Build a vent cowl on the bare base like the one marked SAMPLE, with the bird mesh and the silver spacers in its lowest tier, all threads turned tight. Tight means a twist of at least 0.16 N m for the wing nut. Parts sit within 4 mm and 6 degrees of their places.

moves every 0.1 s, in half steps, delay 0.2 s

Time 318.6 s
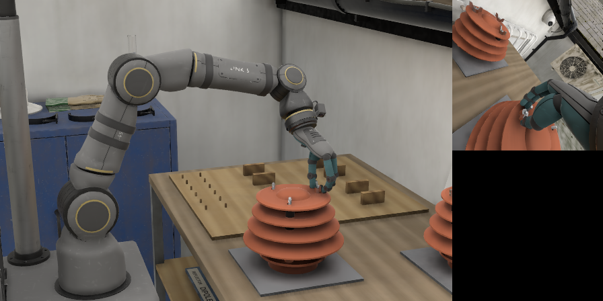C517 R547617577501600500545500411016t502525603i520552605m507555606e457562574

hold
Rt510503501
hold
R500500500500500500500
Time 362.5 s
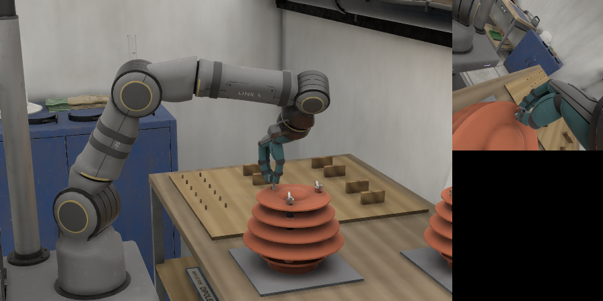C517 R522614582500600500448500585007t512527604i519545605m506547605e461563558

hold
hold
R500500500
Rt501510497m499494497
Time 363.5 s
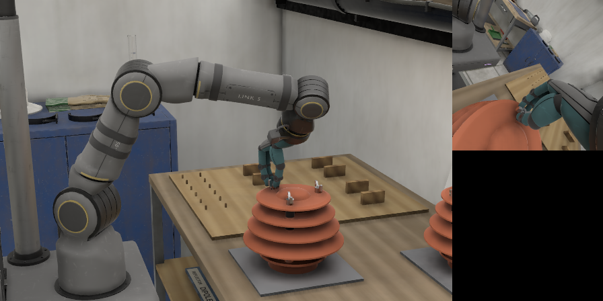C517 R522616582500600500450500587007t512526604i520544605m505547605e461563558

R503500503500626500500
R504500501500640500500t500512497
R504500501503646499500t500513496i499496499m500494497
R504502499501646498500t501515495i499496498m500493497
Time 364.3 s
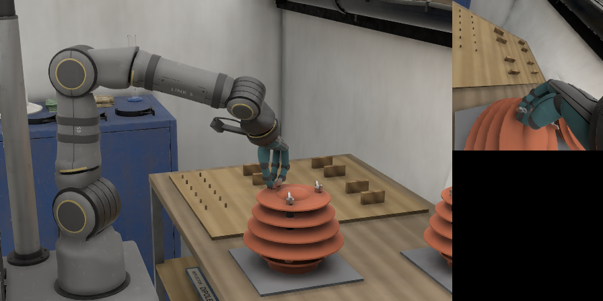C517 R523616582499600499569501572006t512527604i520544604m505547605e433557568

hold
Rt501512497i499497499m500493497
Rt501509497i499498499m500494497
Rt501511497i499497499
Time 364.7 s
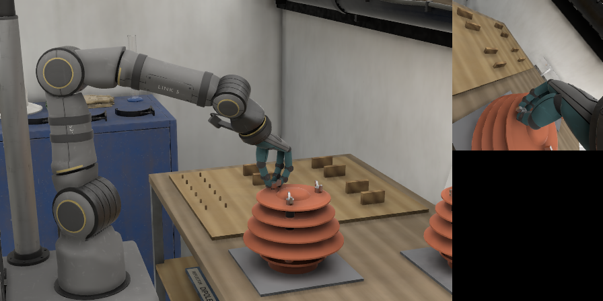C517 R523616582499600500585501552006t512527604i520544604m505547605e426557571

R503500499500500500500i499496499m499493497
Rt500506499i500498500m500497499
R502498501t500499500i500500499m500500501
R502498501500498500500i500501500m500501500
R502496501t500498500i500502500m500502500
R503494499t500498500i500503500m500502499
R501492496t500497500i500504500m500504500
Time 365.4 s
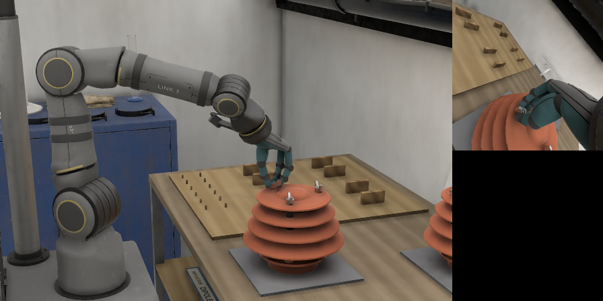C517 R523616582500600500586501552009t512525604i520545605m506548606e426557571

R499494496t500492500i500512500m500511500
R500496494t500491500i500514501m500513500
R499498496504500493500t500495500m500510500
R501498498509500484500i500506500
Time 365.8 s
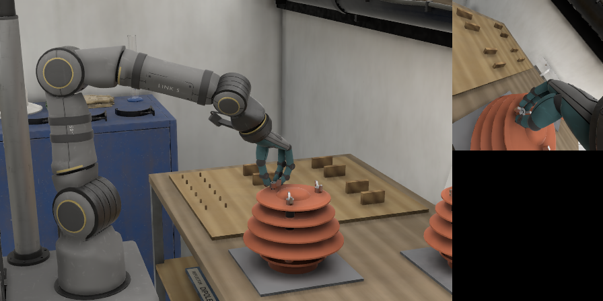C517 R523615582500600500585501552018t512521604i520551605m506553605e426557571

R499498510517500474500
R498496527519500468500t501500500i500501500
R505496537517496474500
R518496542512488483500
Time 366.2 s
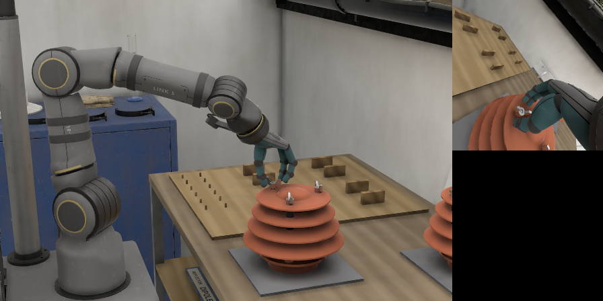C517 R523615582506600503585493552033t512516604i520562605m506563605e423558572

R534498530506478494500
R545500517503472497500
R546502496501470498500
R537502476500472500500t500502500
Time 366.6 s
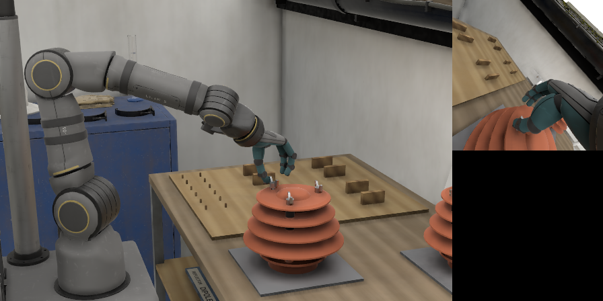C517 R525614588517598512581480555035t512515604i520562605m506563605e422558570

R521500463500472500500
R500500454500472500500t498502500
R479500460500470500500t496502500
R461502471500470500500t495500500
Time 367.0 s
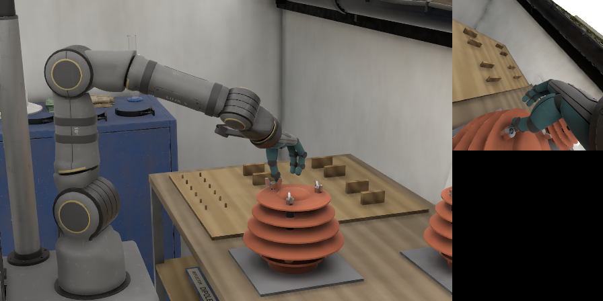C517 R531614587515598514571479567034t515516605i520562605m506563605e432557567

R452500493500470500500t497498500
R451498516500470500500
R464500534500470500500t500497500
R481500546500470500500t502498500
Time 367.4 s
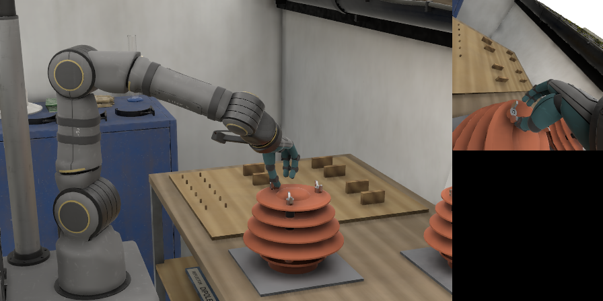C517 R526614582513598516560479578031t511518604i520562605m506563605e432557566

R504500547500470500500t503498500
R522500541500472500500
R536500524501472503500t503501500
R545500504500472500500t502503500
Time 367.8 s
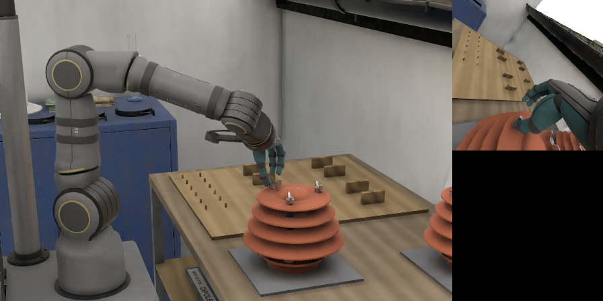C517 R522614588511598518546479586036t510514604i520562605m506563605e432557566

R540500481500470500500
R529500463500470500500t499503500
R506502456500470500500t497503500
R486502453500472500500t495501500
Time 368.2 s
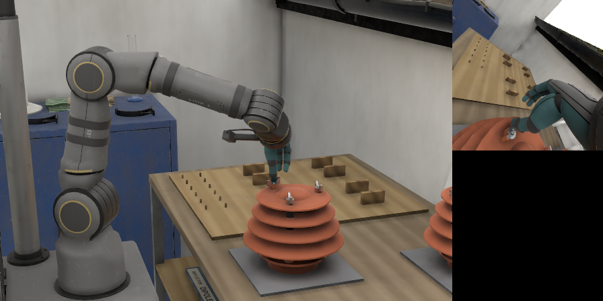C517 R527614590507598519533479592035t516515604i520562605m506563605e443557564

R467502464500472500500t496499500
R453500483500472500500
R450500505500470500500t499497501
R456500526500470500500t500497501
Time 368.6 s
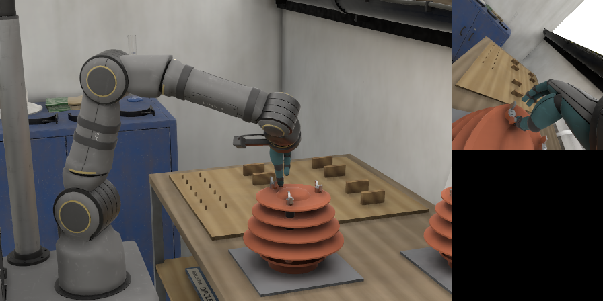C517 R527614584504598520518479596031t512519604i520562605m506563605e448558561

R472500539499470502500t502497501
R493500546501470503500t503499500
R514500540499472502500
R532500529500472500500t502502499
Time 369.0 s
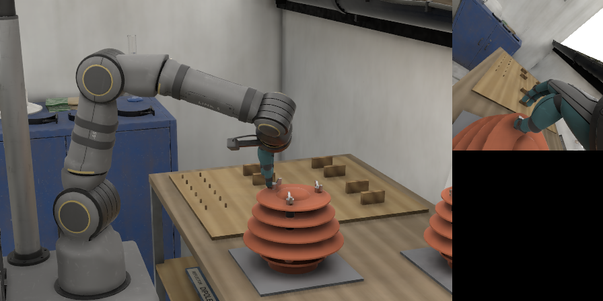C517 R520614586501598521502479598035t510514605i520562605m506563605e446558562

R541500511500472500500t500504499
R544500489502470501500
R533500469500470500500t497503500
R517500455500470500500t496501500
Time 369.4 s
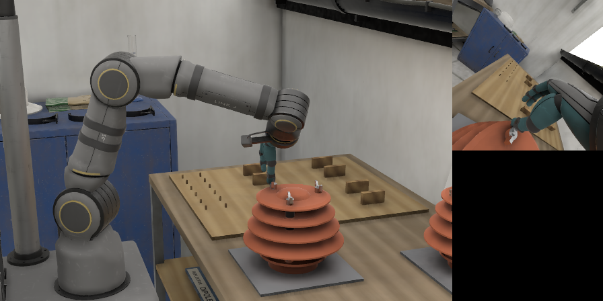C517 R522614591497598520488480597035t516515605i520562605m506563605e454560561

R495502452500470500500t496499500
R472500457500472500500t497498500
R458500474500472500500t499497500
R450498492500472500500t500497500
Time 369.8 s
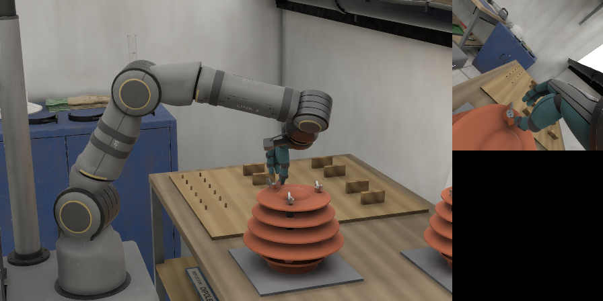C517 R526614586494598520472479594031t512519604i520562605m506563605e462564559

R453500514500470500500
R464500533500470500500t502498500
R484500541500470500500t503500501
R507500544500470500500
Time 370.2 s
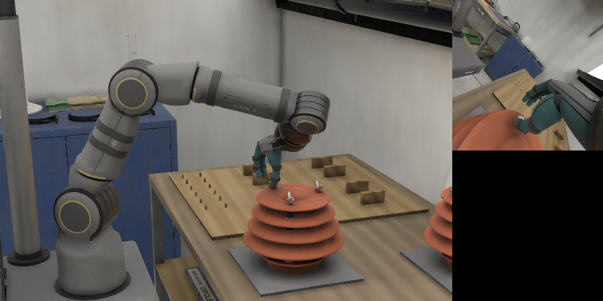C517 R519614583491598519458479588035t510515604i520562605m506563605e460563559

R527500534500470500500t502503500
R541500517500470500500t499504500
R544500495502472501500t497503499
R540500475502472501500
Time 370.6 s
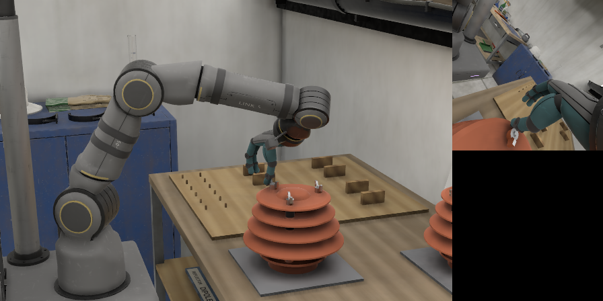C517 R518614589489598517444480580036t516514605i520562605m506563605e463564561

R524502459500472500500t495500500e545534483
R504502449499470502500t497498500e527526462
R482502452500476500500t498497500e502508454
R466500464e479490462
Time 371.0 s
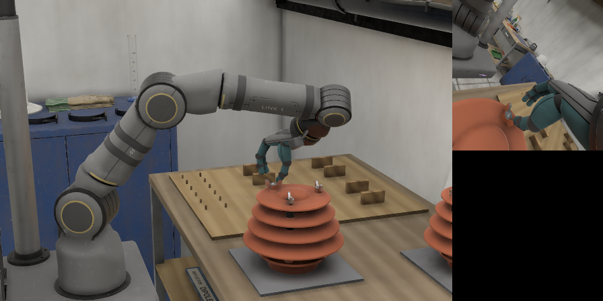C517 R523614587486598515433479571031t513519604i520562605m506563605e472570560

R469498479496494494500t501497500
R486498491488498486500
R510500501480500479500t503499501
R525500508477500474500
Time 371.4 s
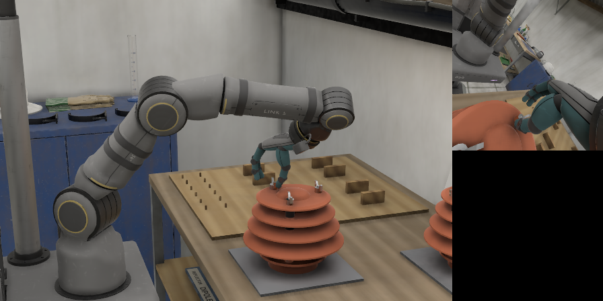C517 R520615581485598514425479563034t510516604i520562605m506563605e471570554

R526500511480500477500t502501500
R519500506487500483500
R510500503
Rt500501500
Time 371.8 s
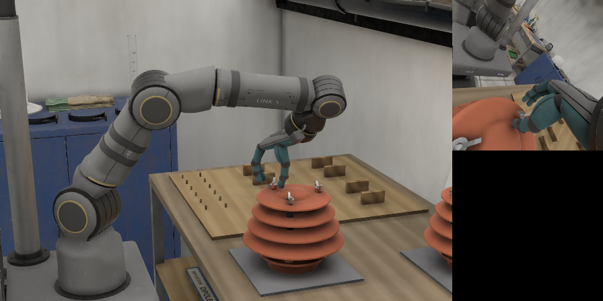C517 R522615581497600503424495565035t513515605i520562605m506563605e469568556

hold
hold
hold
R501500498499488502500t500503500i500497500m500497500
R499500497499476502500t500505500i500495500m500495500
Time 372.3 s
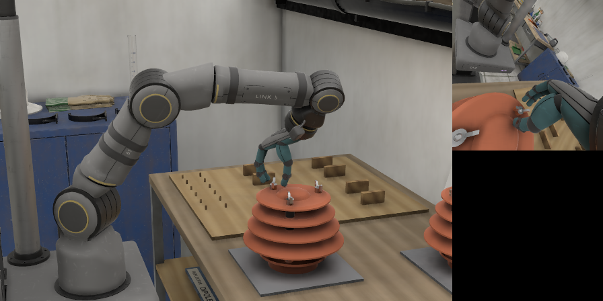C517 R524615582500600500424500565034t513516604i520562605m506563605e468568557

R499502497499466502500i500495500m500495500
R499500497500462500500t500504500i500495500m500495500
R497502497500460500500t500502500i500499500m500499500
R497500497500462500500t500511497i500494498m500495498e519514487
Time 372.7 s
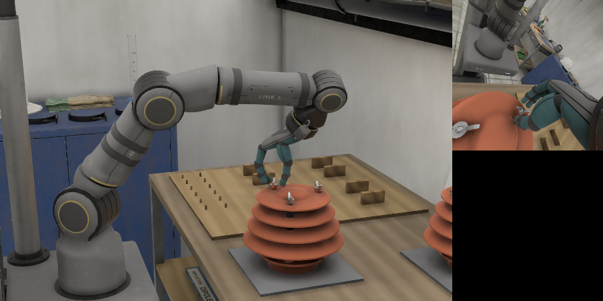C517 R523615581500600500417500555025t513520604i520558605m506558605e470569557

R497504497500472500500t500501500i500499500m500499500
R499506497t500508498i500495499m500495499
R501508498t500497501i500502501m500501501
R500508500t500503500i500499500m500498500
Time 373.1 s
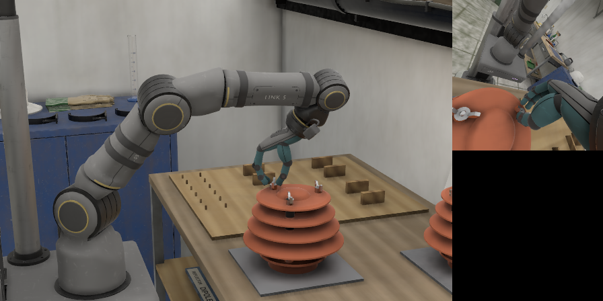C517 R523616581500600500408500538015t513526604i520554605m506554605e472571556

Rt500496502i500502501m500502501
R501504498t500497500
Rt500497500
Ri500501500
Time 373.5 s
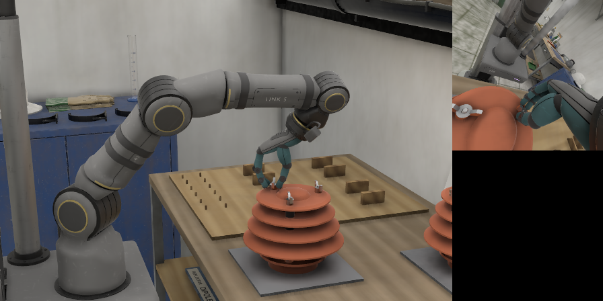C517 R523617581500600500407500537016t513526604i520554605m506554605e473571556

hold
Rt500499501
R500500500500504500500t500501501i500498500m500498500
R500500500500524500500t500502500i500497499m500498499
R500500500500550500500t501509497i499494498m500494498
R497500501500584500500t500501500i500499500m500499500
R497498503502612501500
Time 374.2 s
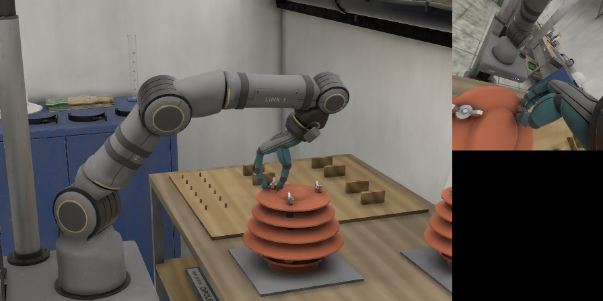C517 R523617581500600500408500540016t513525605i520554605m506554605e472571555

R497498503502630501500t500500501m499500500
R499498504502640501500t501507498i500498499m500497499
R499498502502642501500t500501500i501500500m500500501
R501498503502642501500t500499500i500501500m500500501
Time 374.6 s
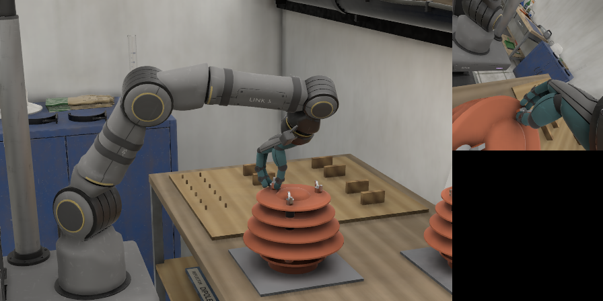C517 R522617581500600500439500579014t513526605i520553605m505553605e463565554

R501498503500640500500i500501501
R503500503500636500500t501500500m500500499
R504500501500628500500t502501500
R504500501501622498500m500499499e401502577
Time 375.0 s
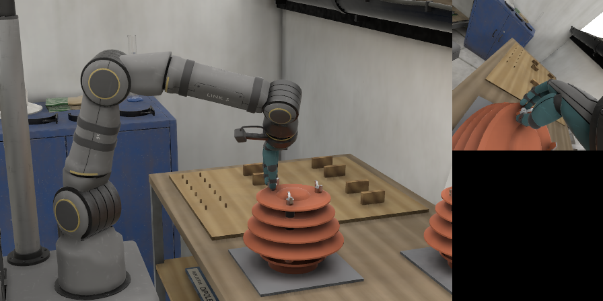C517 R522617582500600500511500599015t511525605i520553605m505553606e446558561

R504500501501616498500t503502500
R504500501501610498500
R504500501500606500500t504503499m499497499
R504500499500604500500t505503499e449528586
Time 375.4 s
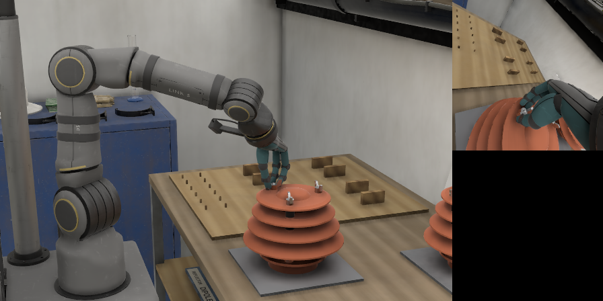C517 R522617582500600500570500571016t510524605i520552606m506554606e430557572

R504500499500604500500m499496499
R504498499501602498500t506504500
R504498499501600498500t507504500e489558616
R505500497501596498500t508505500m499494498
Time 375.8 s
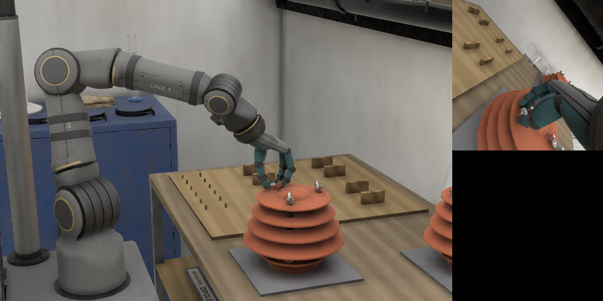C517 R523617583500600500597500523017t510524604i520552606m506555606e421561585

R505500497500580500500
R503502497500562500500t510505499m498493497
R503502497502546501500t511506499
R501502496500538500500m498492497
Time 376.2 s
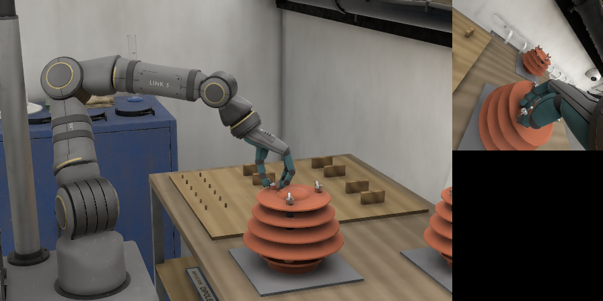C517 R523617583501600500596499473017t509524605i520552606m506555606e420570602

R501500496500536500500t512507498
R501500496500534500500t513507498m498492497
R501500498500490500500t513508498m498491497
Rt514508498
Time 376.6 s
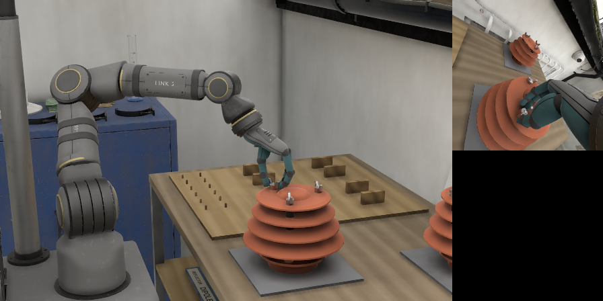C517 R524617583501600500588499452017t509524605i520552606m506555606e423575609

Rt514509498
Rm499491496
Rt512509497
R502500501502496501500t512503498i500506500m499497497
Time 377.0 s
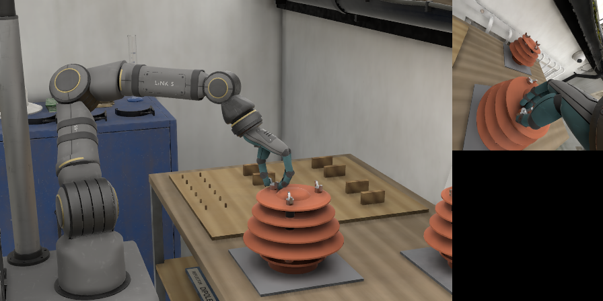C517 R524617582501600500590499456016t512524605i520552606m505554606e422573607

R502500501502486501500t512497498i500511500m499504497
R502498501500476500500t512493498i500512499m499508497
R502496501500468500500t511492499i500508500m500509499
R503488499500472500500t505493499i500504500m501509501
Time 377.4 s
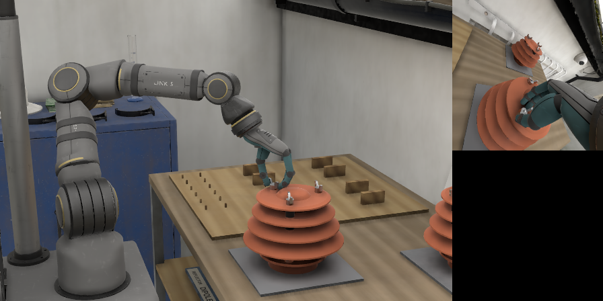C517 R524617582501600500591500459020t514523604i520557606m504555604e422572606

R501474498500480500500t493495501m501505502
R499462497500488500500t490497502e497494489
R494456498500488500500t490499501e492496491
R487458496500480500500
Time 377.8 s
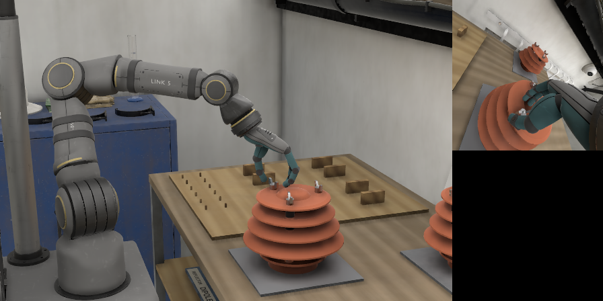C517 R524615582501600500596500473038t523514603i520565606m505565604e420569600

R477462494500468500500
R469464492500456500500
R465466491500450500500
R463466490499448502500
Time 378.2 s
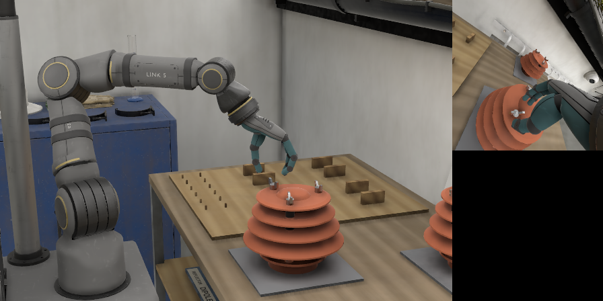C517 R522609582501600500598499482039t513513604i520565606m505565605e418568598

R461466490499448502500
R461464491499446502500e481490462
R461464490500446500500
R463466492500448500500
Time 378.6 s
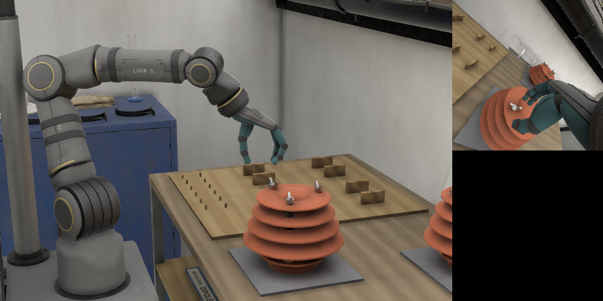C517 R516603581501600500600499509039t513513604i520565606m505565605e414565590

R465468491500450500500
R471472493502458501500
R479478493502468501500
R487486496501480503500
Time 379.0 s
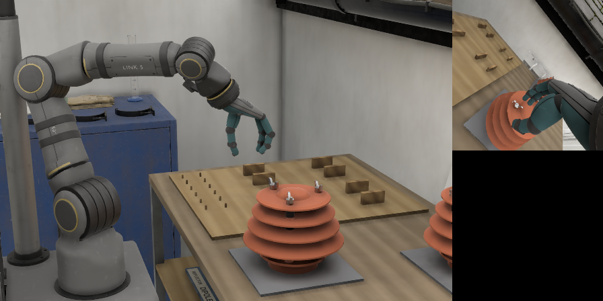C517 R510598580501600500593499536039t513513604i520565606m505565605e411564585

hold
hold
R500500500500498500500
hold
